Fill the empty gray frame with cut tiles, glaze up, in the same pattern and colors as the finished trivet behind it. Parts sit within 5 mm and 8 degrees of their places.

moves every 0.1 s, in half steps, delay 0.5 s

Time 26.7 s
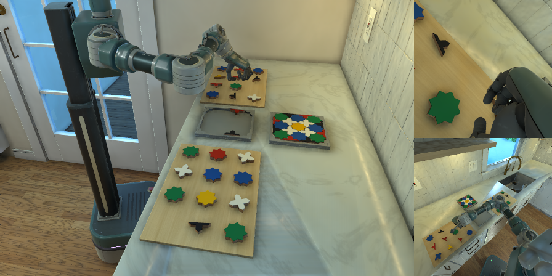C534 R530639555499600500600501508012t518528606i517566608m507544574r490541566l479539560e484594472

R500520541501494499500
R500516521
R498512509
hold
hold
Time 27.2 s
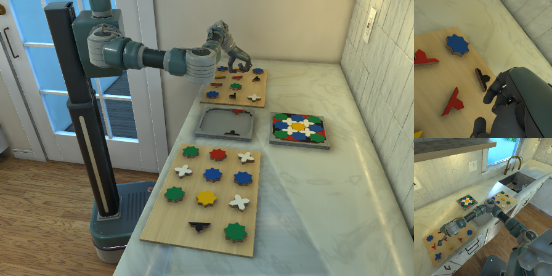C534 R532641580499600500598501521012t518528606i517566608m507544574r490541566l479539560e491595492

hold
R497512500500498500500
R494524500500496500500e498508496
R494528500e498508496
R496520502t500503500i500497500
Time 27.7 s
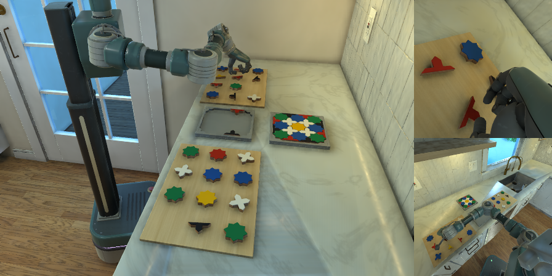C534 R533645585499600501597501523012t518528606i517566608m507544574r490541566l479539560e492598496

R497514500t500505500i501495500
R499508501i501495500
Ri501495500
Ri501495500
Rt500499499i500498499r500500499
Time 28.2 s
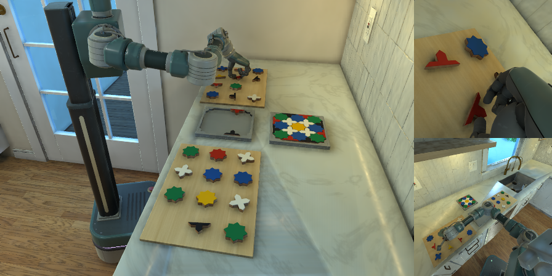C534 R532650585499600501597501525011t518528606i517566608m507544574r490541566l479539560e492599495

Rt500501498i500497497m500500498r500500497l500500498
Rt501504497i501496496m500500497
Ri501496498m500500497r500500497l501500497
Rt500505498i501494498m500500497r500500497
R497492500m500500497l501501498
